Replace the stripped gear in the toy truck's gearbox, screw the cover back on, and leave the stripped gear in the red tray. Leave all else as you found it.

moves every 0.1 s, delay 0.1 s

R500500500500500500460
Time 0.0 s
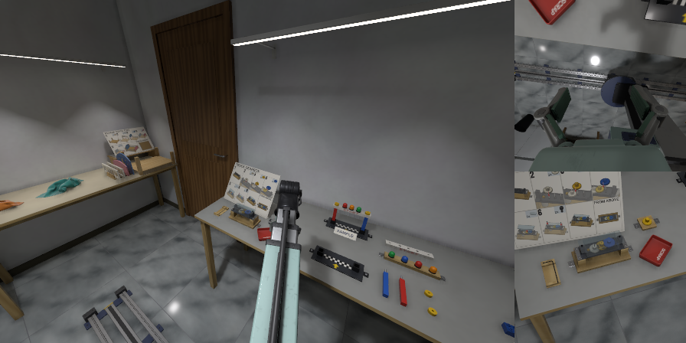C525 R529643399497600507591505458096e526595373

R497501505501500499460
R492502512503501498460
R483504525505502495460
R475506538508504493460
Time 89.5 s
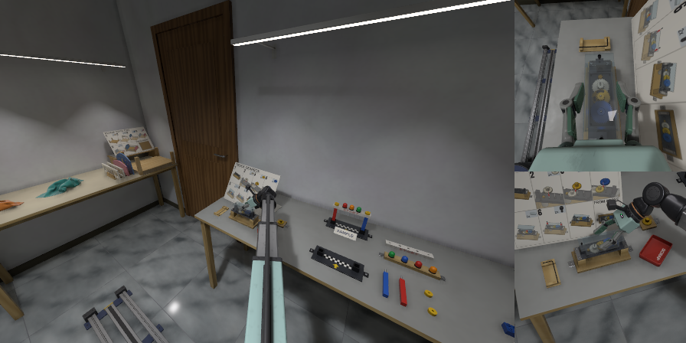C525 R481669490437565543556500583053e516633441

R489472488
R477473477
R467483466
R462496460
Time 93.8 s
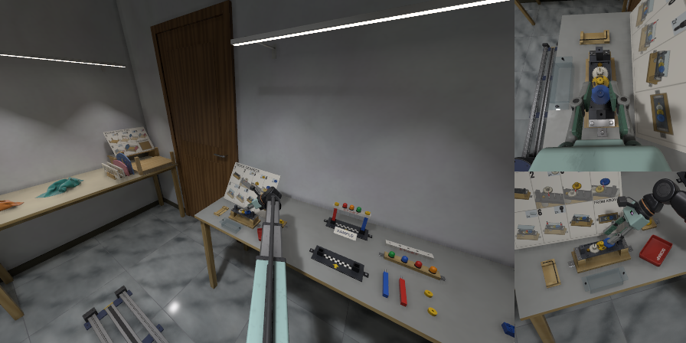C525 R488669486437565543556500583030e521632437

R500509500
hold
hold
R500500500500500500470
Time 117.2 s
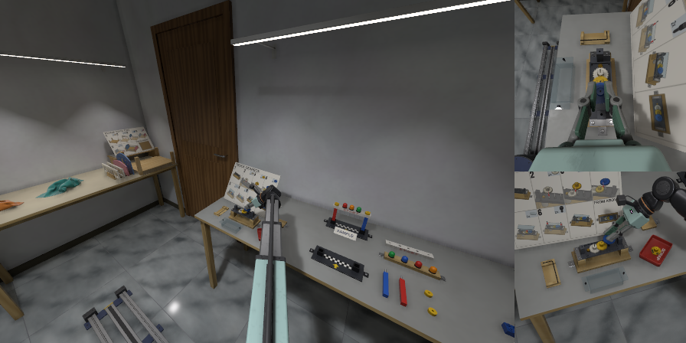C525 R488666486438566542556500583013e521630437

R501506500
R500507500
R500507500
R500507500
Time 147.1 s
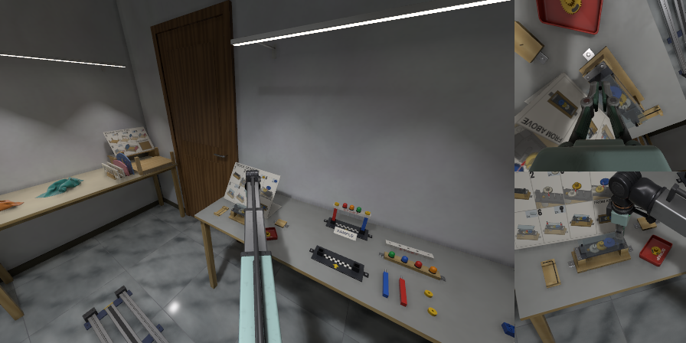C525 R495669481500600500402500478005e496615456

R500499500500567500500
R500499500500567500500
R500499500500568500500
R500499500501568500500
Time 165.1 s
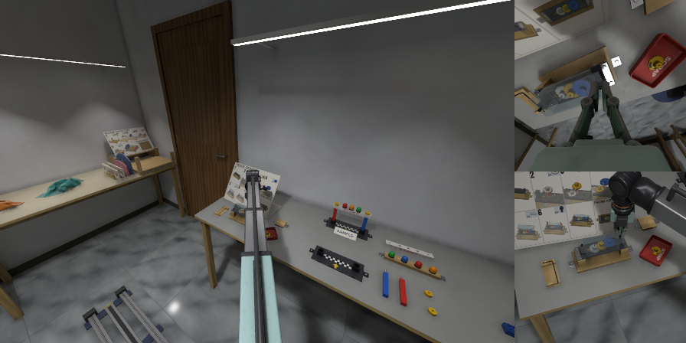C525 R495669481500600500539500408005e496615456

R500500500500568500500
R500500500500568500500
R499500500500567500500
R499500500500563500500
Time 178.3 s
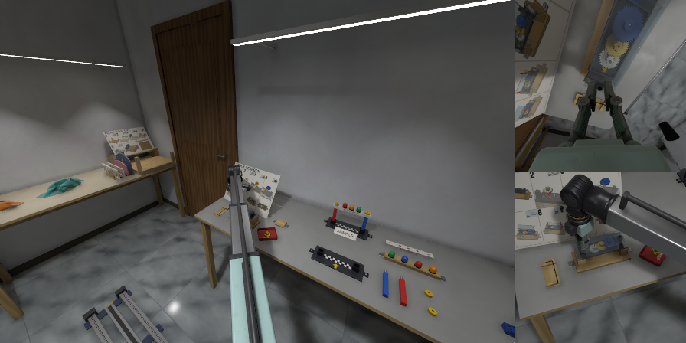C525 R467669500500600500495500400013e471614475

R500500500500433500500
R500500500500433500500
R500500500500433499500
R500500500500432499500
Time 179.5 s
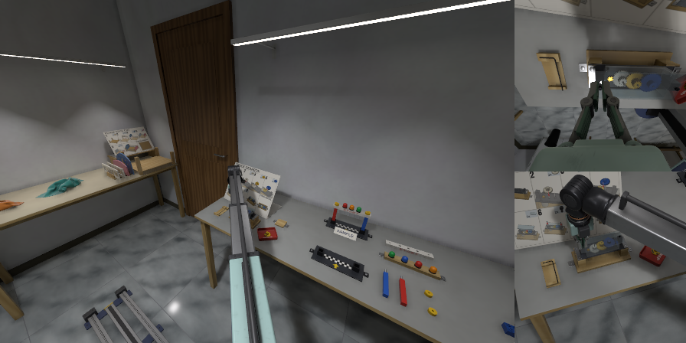C525 R467669500500600500575500434005e471614475

R501500500500568500500
R501500500500568500500
R501500500500567500500
R501500500500567500500
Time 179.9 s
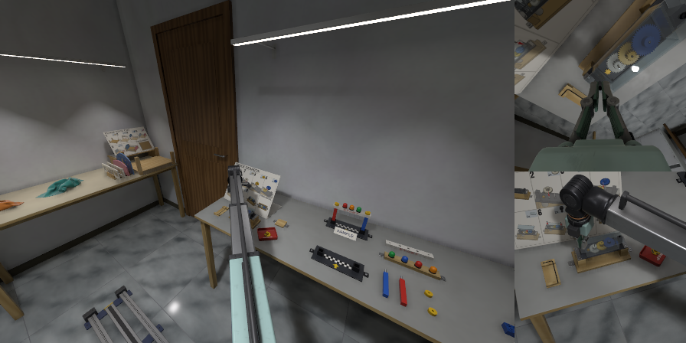C525 R467669500500600500502500400005e471614475

R501500500500567500500
R501500499500568500500
R501500499500568500500
R501500499500568499500
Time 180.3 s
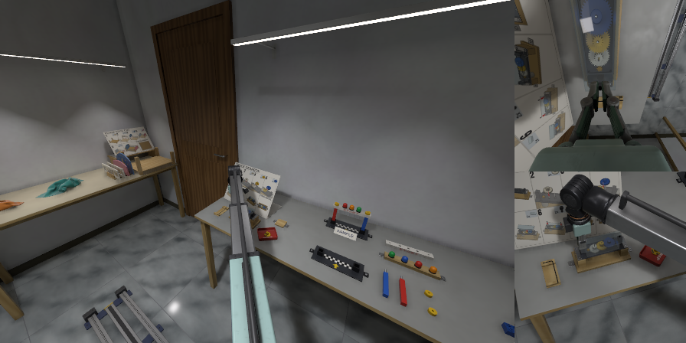C525 R467669500500600500427500431005e471614475

R500500499500567500500
R500500499500567500500
R500500499500567500500
R501500499500568500500
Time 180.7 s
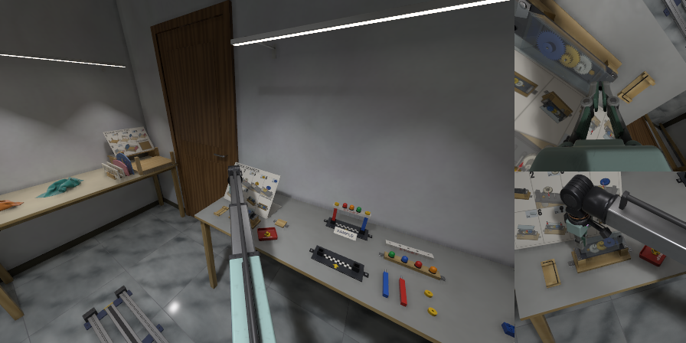C525 R467669500500600500400500496005e471614475

R500500499500568500500
R500500499500568500500
R500500499500568500500
R500500499500567500500
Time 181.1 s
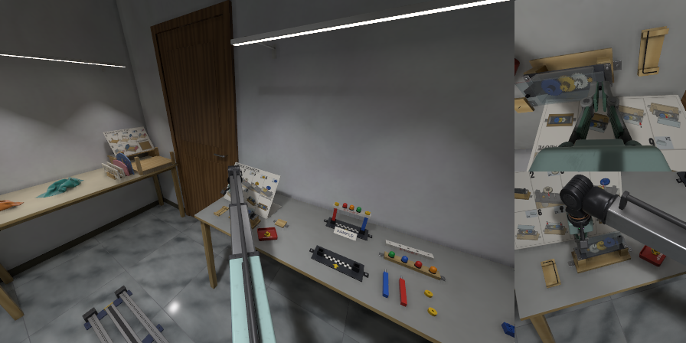C525 R468669500500600500438500578005e471615475

R500500499500567500500
R500500499500567500500
R500500499500568500500
R500500500500568500500
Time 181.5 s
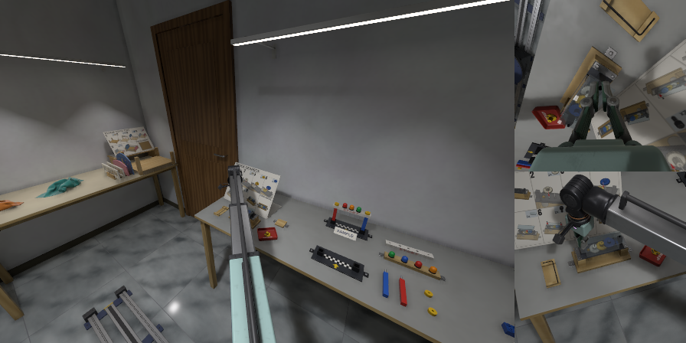C525 R468669500500600500515500599005e471615475

R500500500500568500500
R500500500500567500500
R500500500500564500500
R500500500500545500500
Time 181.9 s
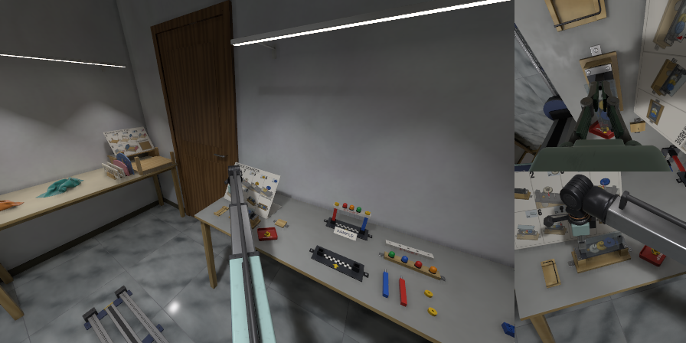C525 R468669500500600500583500556005e471615475

hold
hold
hold
hold
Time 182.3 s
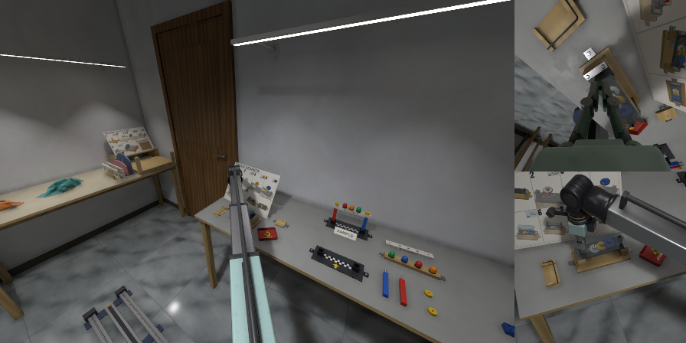C525 R468669500500600500592500539005e471615475

R500500500500477500510
R500500500500454500507
R500500500500438500500
R500500500500434500500
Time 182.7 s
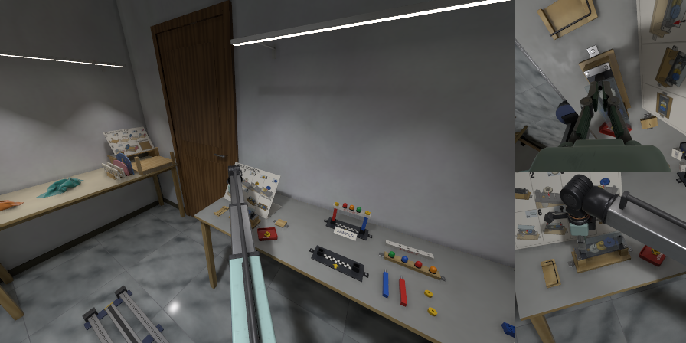C525 R468669500500600500567500574013e471614475

R500500500500433500500
R500500500500432500500
R500500500500432500500
R500500500500432500500
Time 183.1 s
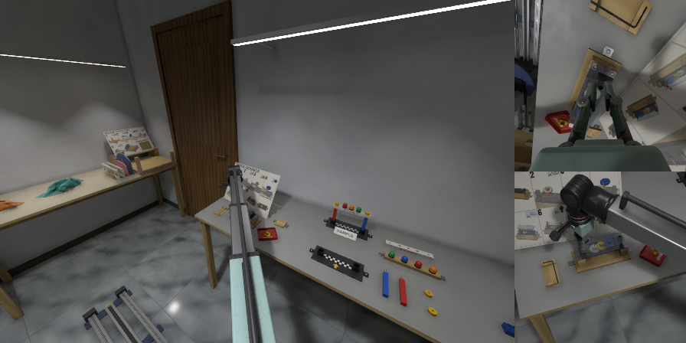C525 R468669500500600500491500600013e471614475

R500500500500433500500
R500500500500433500500
R500500500500433500500
R500500500500432500500
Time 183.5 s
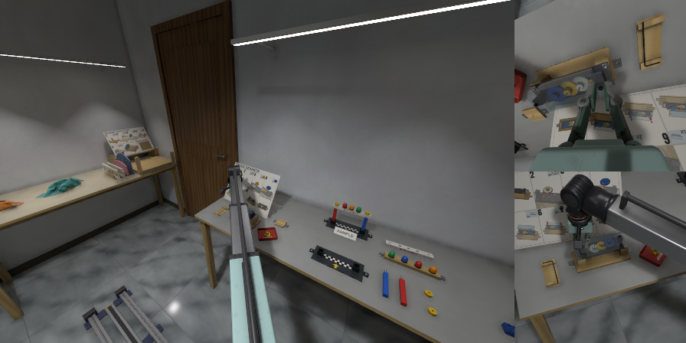C525 R468669500500600500428500569013e471614475

R500500500500432500500
R500500500500432500500
R500500500500433500500
R500500500500433500500
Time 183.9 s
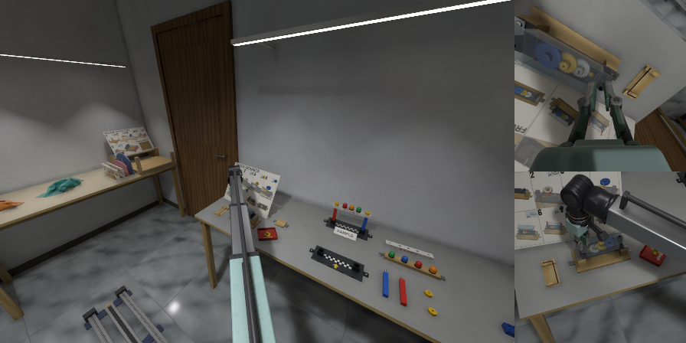C525 R468669500500600500400500493013e471614475

R500500500500433499500
R500500500500432499500
R500500500500432500500
R500500500500432500500
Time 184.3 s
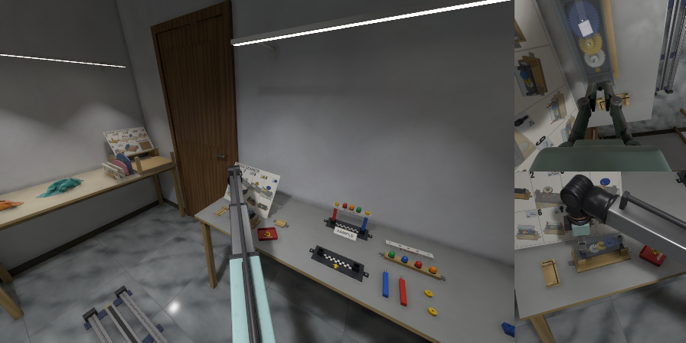C525 R468669500500600500438500422013e471614475

R500500500500433500500
R500500500500433500500
R500500500500433500500
R500500500500432500500
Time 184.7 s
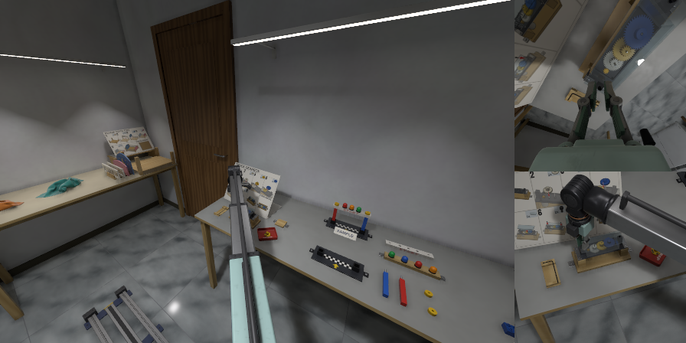C525 R468669500500600500516500401013e471614475

R500500500500432500500
R500500500500432500500
R500500500500433500500
R500500500500437500500
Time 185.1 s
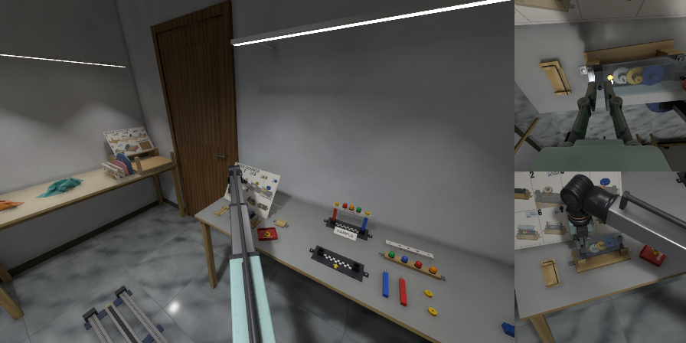C525 R468669500500600500584500445013e471614475

R500500500500456500500
R500500500500481500487
R500500500500516500500
R500500500500544500500
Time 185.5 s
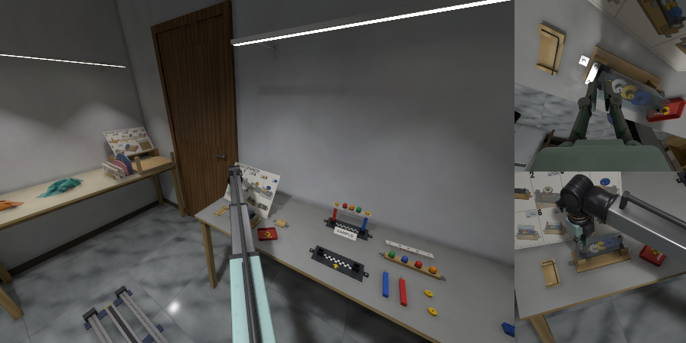C525 R467669500500600500599500484006e471614475

R500500500500561500500
R500500500500566500500
R500500500500567500500
R501500500500567500500
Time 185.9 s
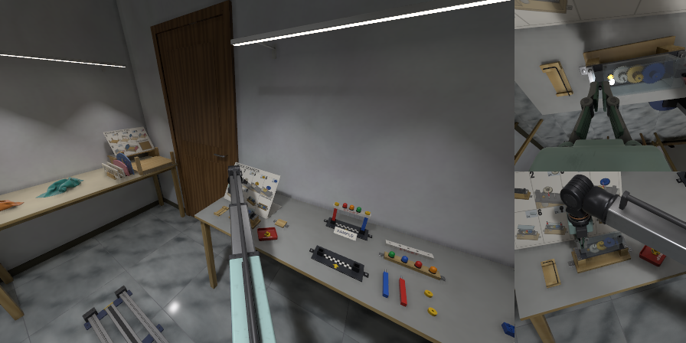C525 R467669500500600500560500420006e471614475

R501500500500568500500
R501500500500568499500
R501500500500568499500
R501500500500567500500
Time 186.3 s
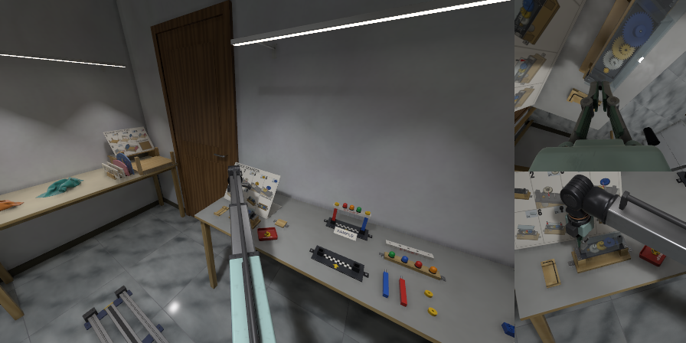C525 R467669500500600500491500400005e471614475

R501500499500567500500
R501500499500567500500
R501500499500568500500
R501500499500568500500
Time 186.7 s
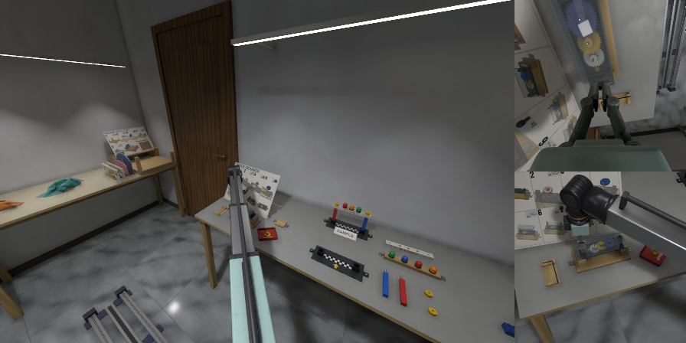C525 R467669500500600500421500439005e471614475

R501500499500568500500
R501500499500567500500
R500500499500567500500
R500500499500568500500
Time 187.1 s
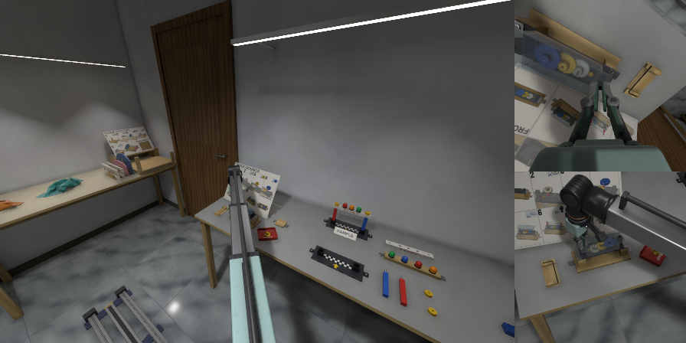C525 R468669500500600500404500527005e471614475

R500500499500568500500
R500500499500568500500
R500500499500567500500
R500500499500568500500
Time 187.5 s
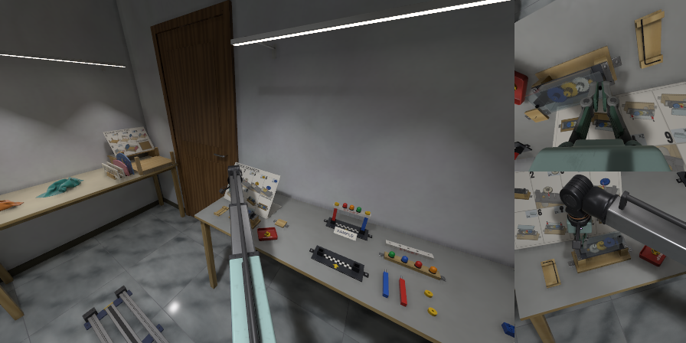C525 R467669500501600500446500584005e471614475

R500500499500568500500
R500500499500568500500
R500500500500567500500
R500500500500567500500
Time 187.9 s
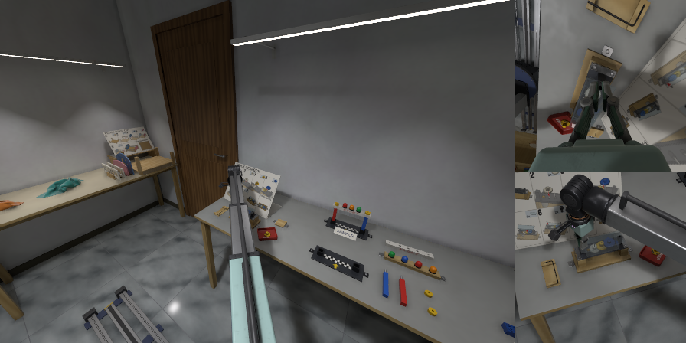C525 R468669500500600500536500593005e471615475

R500500500500567500500
R500500500500564500500
R500500500500545500500
R500500500500523500500
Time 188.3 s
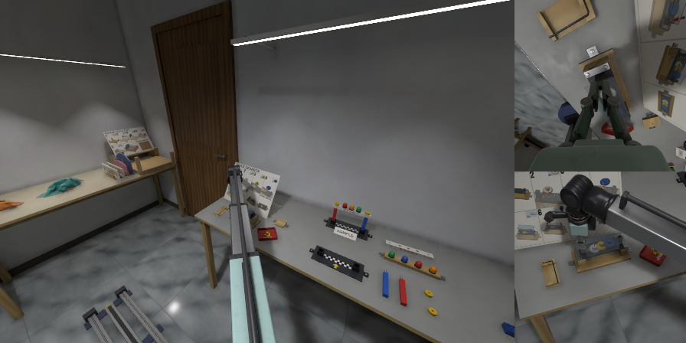C525 R468669500500600500590500544005e471615475

hold
hold
hold
R500500500500477500510
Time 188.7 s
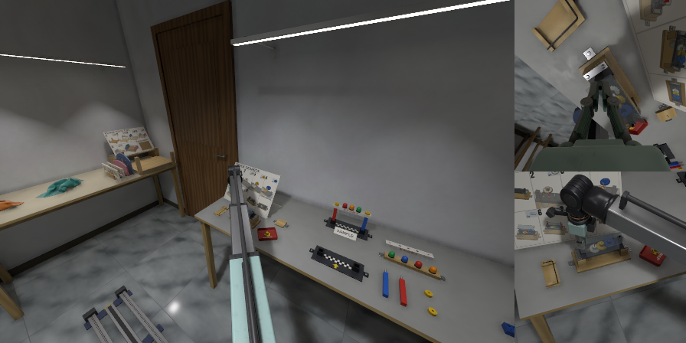C525 R468669500500600500592500539005e471615475

R500500500500454500507
R500500500500437500500
R500500500500433500500
R500500500500433500500
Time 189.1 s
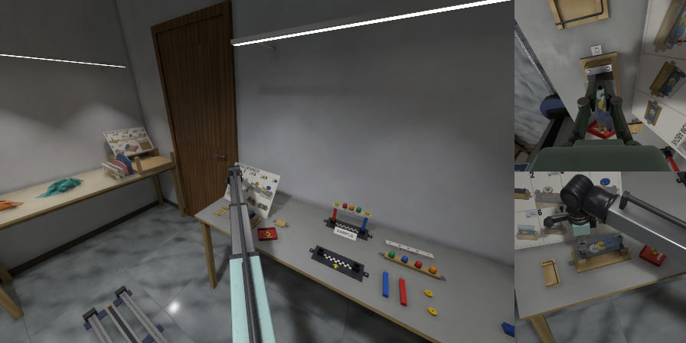C525 R467669500500600500559500580013e471614475

R500500500500433500500
R500500500500433500500
R500500500500432500500
R500500500500432500500
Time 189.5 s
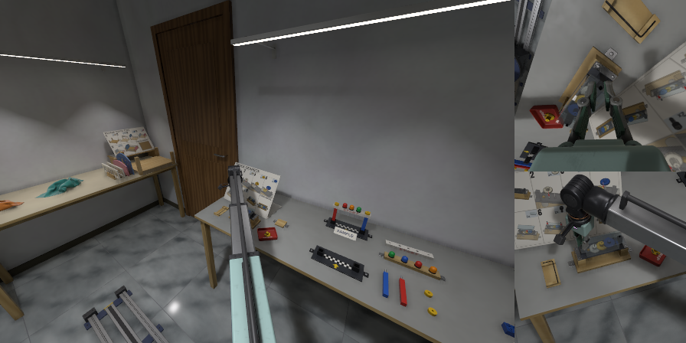C525 R467669500500600500481500598013e471614475

R500500500500432500500
R500500500500433500500
R500500500500433500500
R500500500500433499500
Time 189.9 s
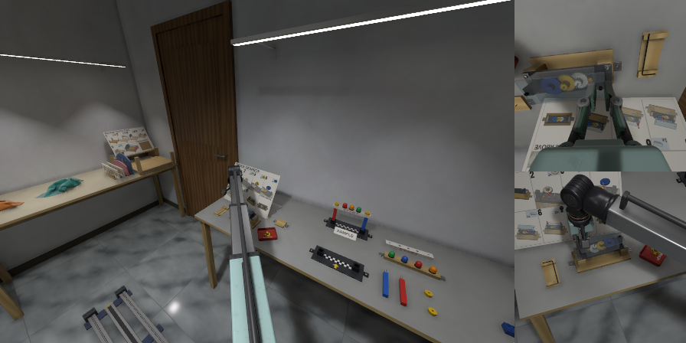C525 R467669500500600500410500543013e471614475

R500500500500432499500
R500500500500432500500
R500500500499432500500
R500500500499433500500
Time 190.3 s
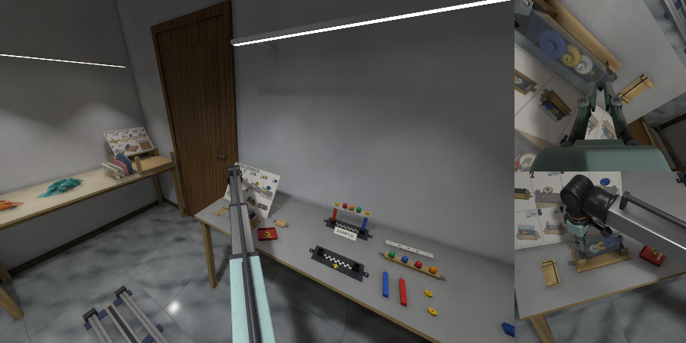C525 R468669500500600500407500462013e471614475

R500500500500433500500
R500500500500433500500
R500500500500432500500
R500500500500432500500
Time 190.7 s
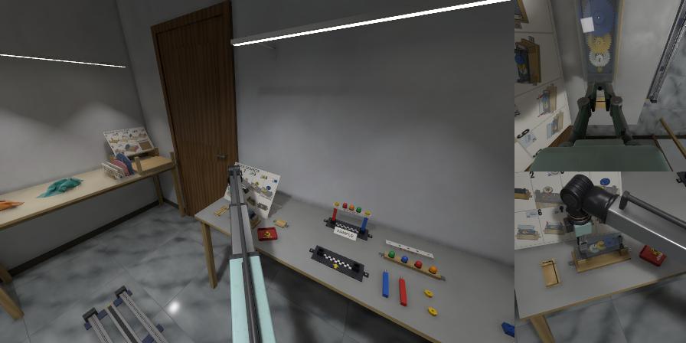C525 R468669500500600500455500411013e471614475

R500500500500433500500
R500500500500433500500
R500500500500433500500
R500500500500432500500
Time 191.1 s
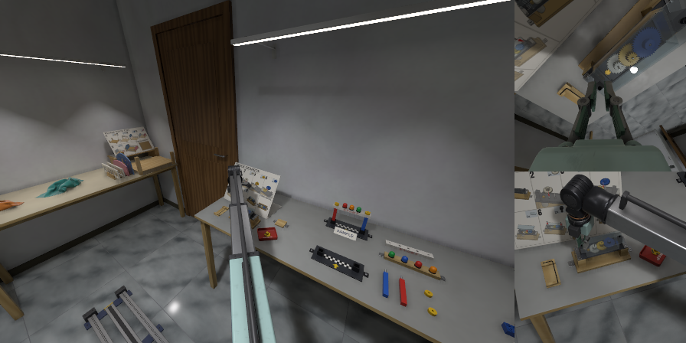C525 R468669500500600500536500407013e471614475

R500500500500432500500
R500500500500432500500
R500500500500437500500
R500500500500456500500
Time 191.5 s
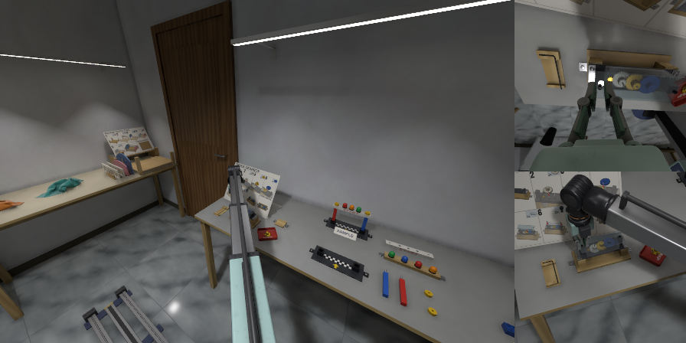C525 R468669500500600500593500463013e471614475

R500500500500481500487
R500500500500516500500
R500500500500544500500
R500500500500561500500
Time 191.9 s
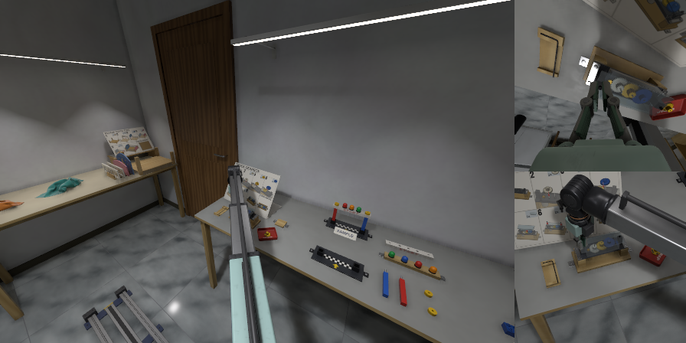C525 R467669500500600500597500477006e471614475

R500500500500566500500
R500500500500567500500
R501500500500568500500
R501500500500568500500
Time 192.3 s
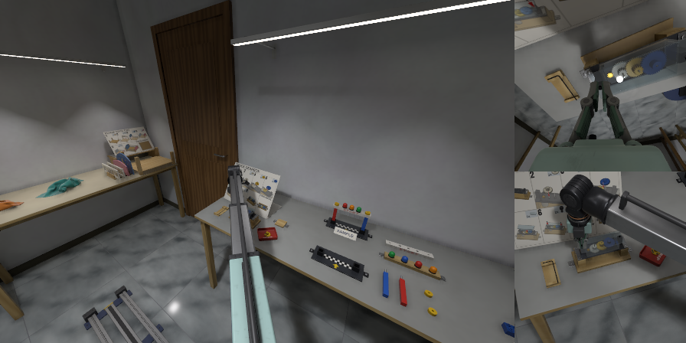C525 R467669500500600500551500414005e471614475

R501500500500568500500
R501500500500567500500
R501500500500567500500
R501500499500567499500
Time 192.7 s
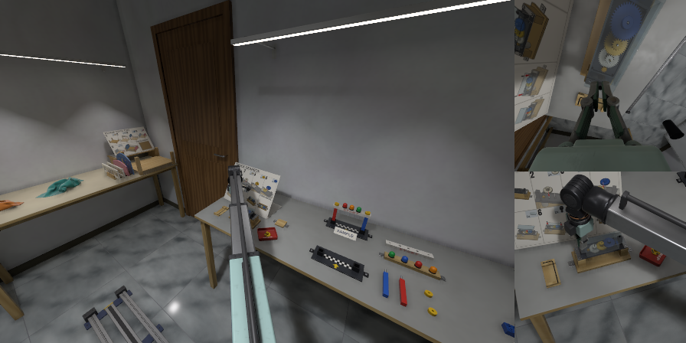C525 R467669500500600500461500408005e471614475

R501500499500568499500
R501500499500568500500
R501500499500568500500
R501500499500567500500
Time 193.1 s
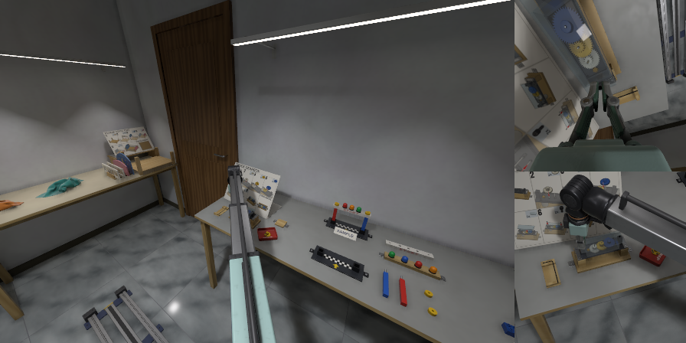C525 R467669500500600500410500457005e471614475

R500500499500567500500
R500500499500567500500
R500500499500568500500
R500500499500568500500
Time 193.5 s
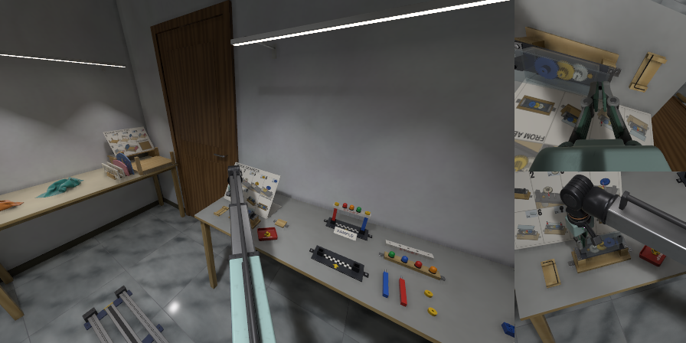C525 R467669500500600500407500537005e471615475

R500500499500568500500
R500500499500567500500
R500500499500567500500
R500500499500567500500
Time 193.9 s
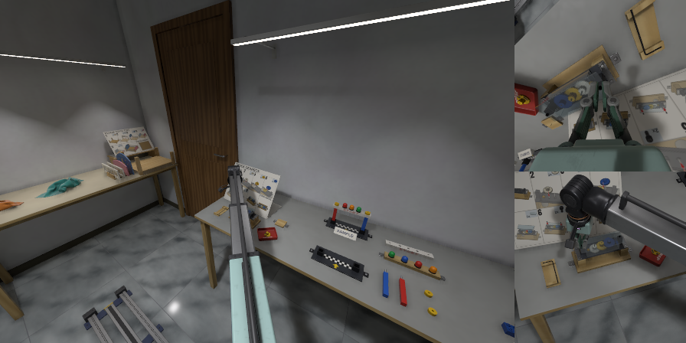C525 R467669500501600500474500597006e471614475

R500500499500568500500
R500500500500568500500
R500500500500568500500
R500500500500568500500
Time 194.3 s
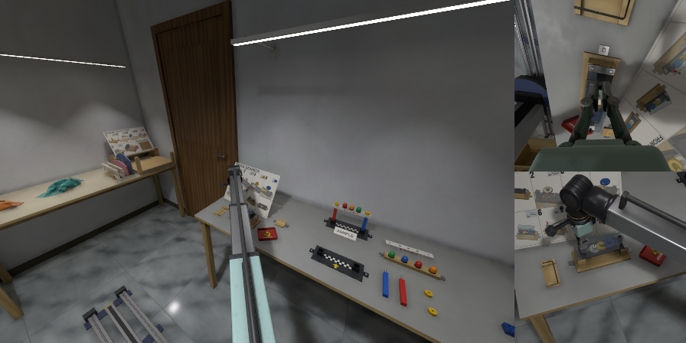C525 R468669500500600500545500589006e471614475

R500500500500564500500
R500500500500545500500
hold
hold
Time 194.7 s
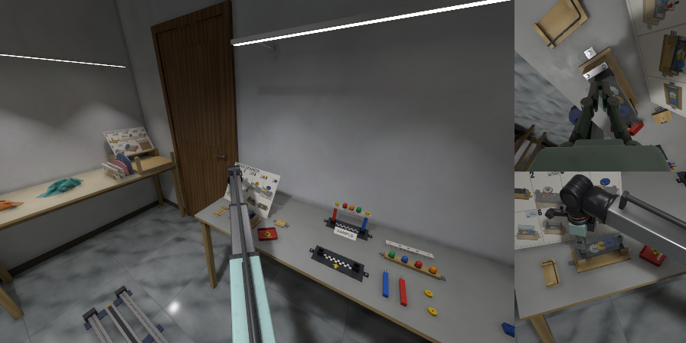C525 R468669500500600500591500541005e471615475

hold
hold
R500500500500477500510
R500500500500454500507
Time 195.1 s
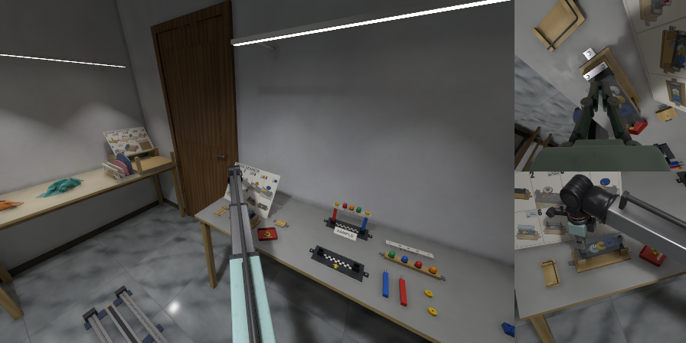C525 R467669500500600500592500540005e471614475

R500500500500437500500
R500500500500433500500
R500500500500433500500
R500500500500433500500
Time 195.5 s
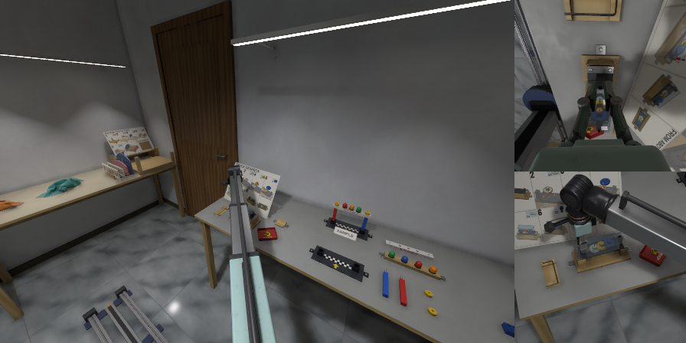C525 R467669500500600500532500595013e471614475

R500500500500433500500
R500500500500432500500
R500500500500432500500
R500500500500432500500
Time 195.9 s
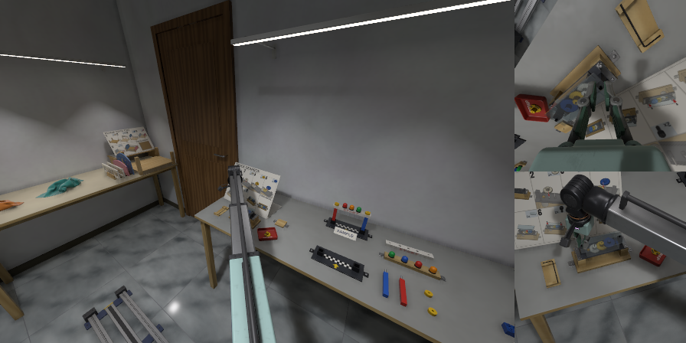C525 R468669500500600500452500588013e471614475

R500500500500433500500
R500500500500433500500
R500500500500433500500
R500500500500432500500
